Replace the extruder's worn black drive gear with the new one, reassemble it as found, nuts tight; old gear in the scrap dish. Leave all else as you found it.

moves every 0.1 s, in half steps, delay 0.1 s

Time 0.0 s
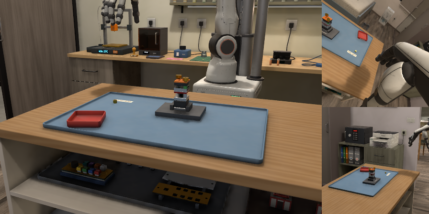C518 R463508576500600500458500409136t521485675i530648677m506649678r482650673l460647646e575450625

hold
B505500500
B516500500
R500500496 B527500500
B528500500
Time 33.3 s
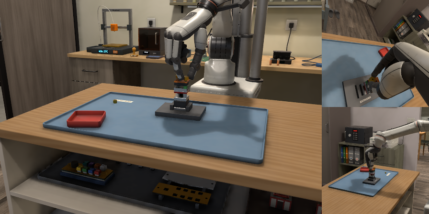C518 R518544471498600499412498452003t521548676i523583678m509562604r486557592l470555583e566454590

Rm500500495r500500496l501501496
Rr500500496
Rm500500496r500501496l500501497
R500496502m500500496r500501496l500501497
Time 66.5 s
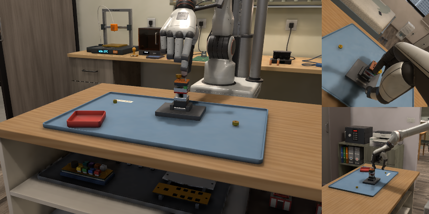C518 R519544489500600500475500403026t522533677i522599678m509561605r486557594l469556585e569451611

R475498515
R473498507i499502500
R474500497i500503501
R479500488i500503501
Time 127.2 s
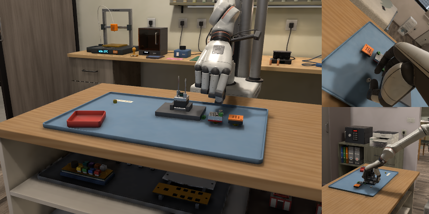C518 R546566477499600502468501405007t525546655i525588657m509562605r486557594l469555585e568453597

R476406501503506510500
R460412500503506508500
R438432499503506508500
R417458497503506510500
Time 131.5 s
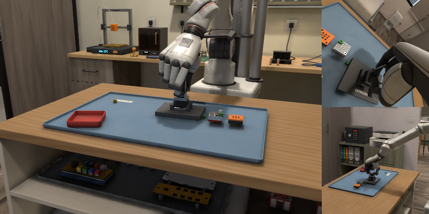C518 R514563476485599505458499409000t525551654i527579655m509563593r486558582l469558574e564454593

Rm500501497r500502498
R500500502
R500496502498504500500
R500492502498506500500
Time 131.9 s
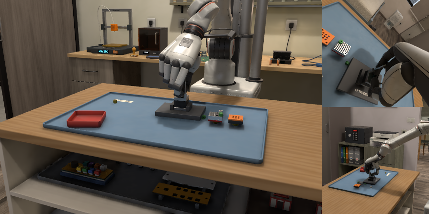C518 R514563476485599506458499409000t525551654i527579655m509564589r486560580l469559572e564454592

R498488502500506500500t502511495i501491495r499501499
R498484502500506500500t502512495i501490495
R498484502498506500500t502512494i502489494
R498486502t502514494i502488494
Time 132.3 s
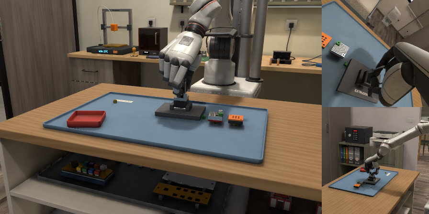C518 R514562476485599507453499412000t525552654i526579656m509564589r485561579l469559572e564454592

R500492502498502500500i502488494
hold
hold
hold
hold
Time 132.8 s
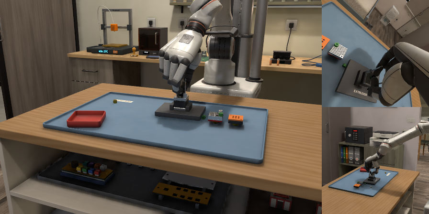C518 R514561476485599507452499412000t525552655i526579656m509564589r485561579l469559572e564454593

R500496502
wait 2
Rt501507497i501494497
Rt500499500i500499500
Ri500501500
Rt500498500i500502500
Rt500497500i500503500
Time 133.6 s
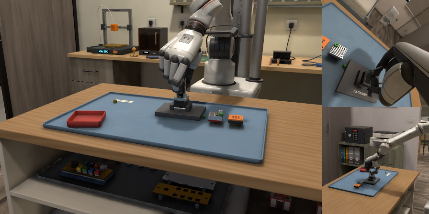C518 R514560476485599506452498412000t525552655i526579657m509564589r485561579l469559572e564454593

Rt500494500i499507500m500498507r500497504l500499502
Rm500497510r500497509l501497508
Ri499505500m500499512r500499506l501498505
Rm499500509r500499504l502497505
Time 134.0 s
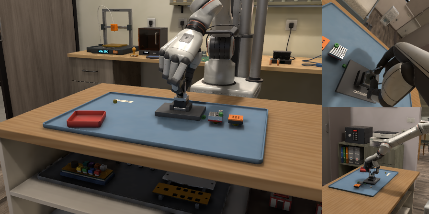C518 R514560476485599506452498412006t525547655i525586657m509562595r486558584l469557576e564454593

R500498502m499502506r500500503l501498504
Rm500500504
Rm500500502r500500503
Rr500500503l500501502
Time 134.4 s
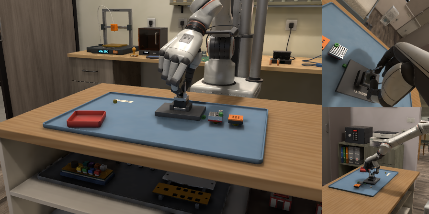C518 R514560476485599506452498412008t525545655i525588657m509562605r486558590l470554582e564454593

Rr500500503
Rr500500503l500501502
R500502502500496500500
R500506504500490500500
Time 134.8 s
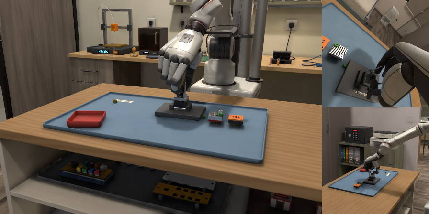C518 R514560476485599506452498412008t525545655i525588657m509562605r486557593l469555584e564454593

R500508504500488500500l501500500
R500506504
R500506502500498500500
R498506502
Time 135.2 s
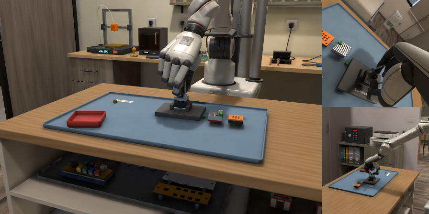C518 R514562476484599506458499409008t525545655i525588657m509562605r486557594l470556585e564454593

R498506502
R500502502i500499500
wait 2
Rt500505499i501495500
hold
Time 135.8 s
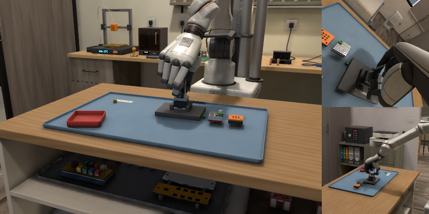C518 R514563476484599505458498409008t525545655i525588656m509562605r486557594l470556585e564454593

Ri500495500
Rt500502500i500496500
Rt499502501i500496501
Rt500498500i500500501
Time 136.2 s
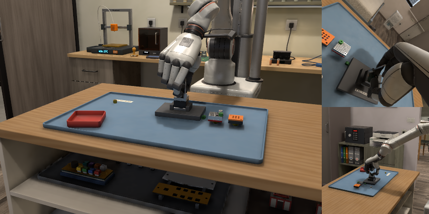C518 R514563476484599506458498409001t525550654i526582656m509562605r486557594l470556585e564454593

R500502504t501505497i501495497m500500498r500500498l500500498
Rt502512493i502489493m500500495r500500496l501500496
Rt502517492i503484491r500500496
Rt502515493m500500495r500500496l501501496
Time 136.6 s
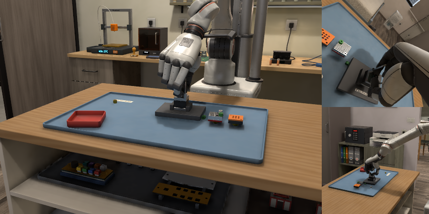C518 R514563476484599506458498409000t525551654i526581656m509562604r486557593l470556583e564454593

R500500502t502516493i503484492m500500496r500500496l501501496
Rm500500496r500501496
R498502502m500500496r500501496l500501497
Rm500500496r500501496l500501497
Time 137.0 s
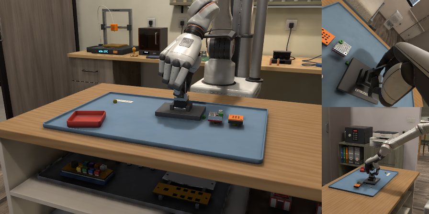C518 R514563476484599506458499409000t525552653i526580655m509562597r486557587l470557578e564454593

Rm500500496r500501496l500501497
Rm500500496r500501496l500501497
hold
Rm500501497r499502498l500501498
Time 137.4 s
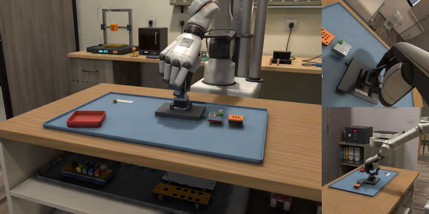C518 R514563476484599506458499409000t525552653i526580655m509562592r486558582l470558574e564454593

hold
R500502504
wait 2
R500498504498502500500
R500494502498504500500
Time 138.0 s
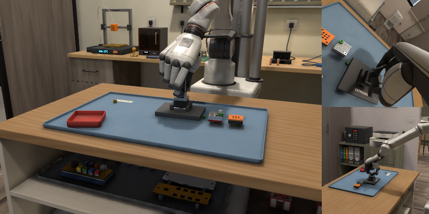C518 R514563476484599506458499409000t524552653i526580655m509564590r486560580l469559572e564454592

R498490502498506500500
R498486502498508500500
R498484502498506500500
R498482502498506500500
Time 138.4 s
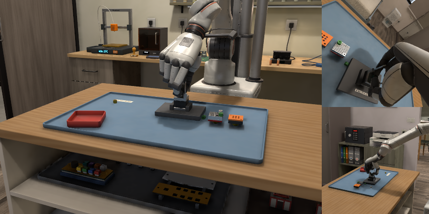C518 R514563476485599507454499411000t524552654i526580656m509564590r486560580l469559572e564454592

hold
hold
hold
R500486502498502498500
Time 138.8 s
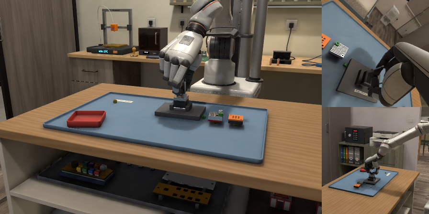C518 R514562476485599507452499412000t524552654i526580656m509564590r486560580l469559572e564454593

R500482502498506498500
R498480502498508500500
R500484502498508500500t503517492i504483491m500501499r500501499
R500486502498508500500
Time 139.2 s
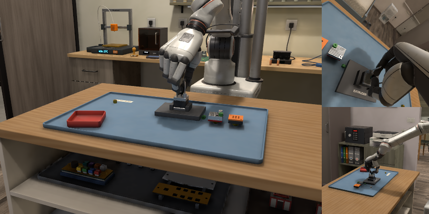C518 R514559476485599508449499414000t524553654i526579656m509563590r486560580l469559572e565454593

R500486500500506500500i499482489
R506490499500504500500t504516492i491482488
Ri493480486
hold
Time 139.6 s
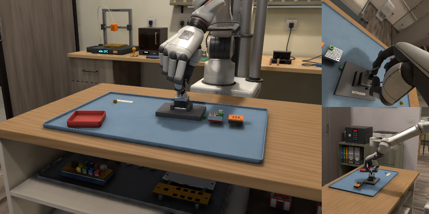C518 R514558476486599508444499417000t523556653i529580658m509565589r486561579l469559572e565454593

Rt502513494i502486492
hold
Rt503513494
Rt503514493i502485491
hold
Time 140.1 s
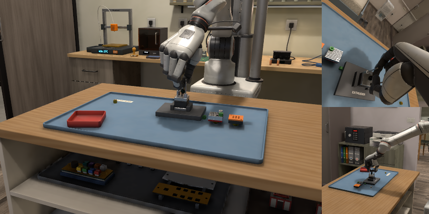C518 R514557476485599508445498417000t524559652i528573655m509565589r486561579l469559572e565454593

R500496502t502510495i501490494m500499502r500500502l500500502
R500494502t502498499i500502498m500496506r500498506l502496504
Rt501486502i499514501m500498513r500497512l501497507
Rt500484504i498517502m500499513r500498507l501498510
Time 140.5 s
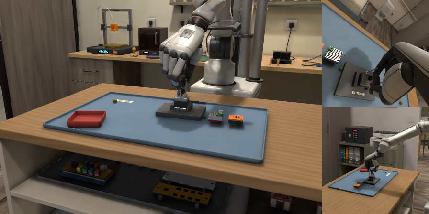C518 R514557476486599508445498417000t524558651i527576654m509561593r486559584l470557575e565454593

Rt499488503
Rt500495501i499505501r500500503l500500505
Rt500499500m500500502
Ri500499500r500500503l501500501
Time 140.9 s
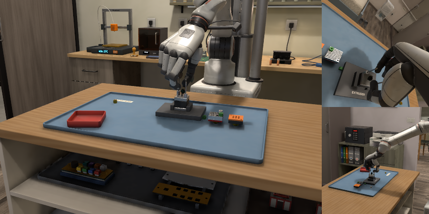C518 R514557476486599508445498417012t524543655i525591657m509561604r486558591l469556584e565454593

Rt500501500r500499502
R502500502500498500500
R504504502498496500500r500500501
R504508502498494500500
R502508502498494500500
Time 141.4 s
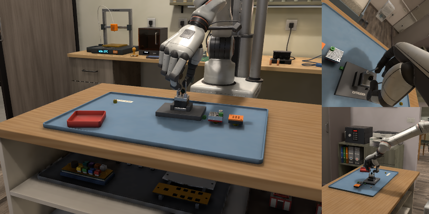C518 R515557476485599507446498416011t524544655i525590657m509561605r486557594l470556585e565454594

R502508504500494500500
R500508504500496500500
R500508502
R500508502
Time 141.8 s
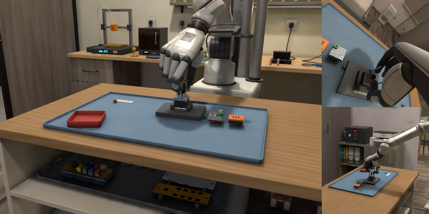C518 R515559476485599506449498414011t524544655i525590657m509561605r486557594l470556585e565454594

R500508502
R500508502
R500506502
hold
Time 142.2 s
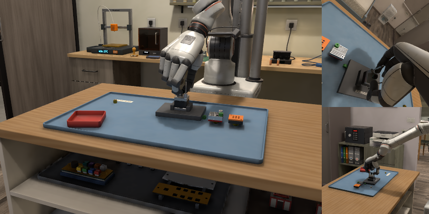C518 R515562476485599506449498414011t524544655i525590657m509561605r486557594l470556585e565454593

hold
hold
Rt500504500i500496500
hold
Rt500504500i500496500
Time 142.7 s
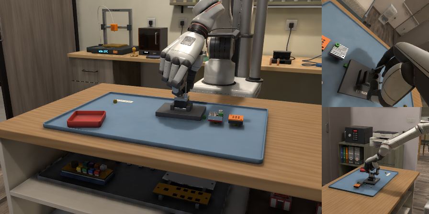C518 R515562476485599506449498414008t524546655i525588657m509561605r486557594l470556585e565454593

Rt500503500i500496500
Ri500496500
Rt500503500i500496500
Rt501503500i501495500
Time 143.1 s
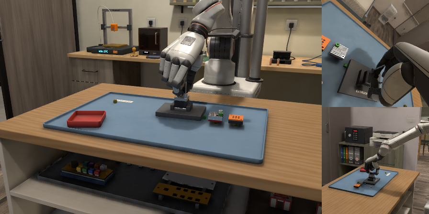C518 R515562476485599506449498414002t524549655i525584657m509561605r486557594l470556585e565454593

Rt500499499i500498499
Rt500501498i500498498m499501499r500500499l500500499
Rt501504497i501496496m500500496r500500496l500500496
Rt501506497i501493496m500499495r500500496l501500496
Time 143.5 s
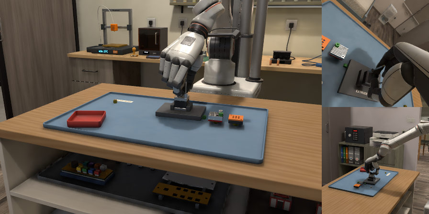C518 R515562476485599506449498414000t524550654i526582657m509562605r486557593l470556584e565454593

R500498502t501503499i501496498m500500495r500500496l501501496
Rt500502500i500497499m500500495r500500496l501501496
Rm500500496r500500496
Rm500500496r500501496l500501497
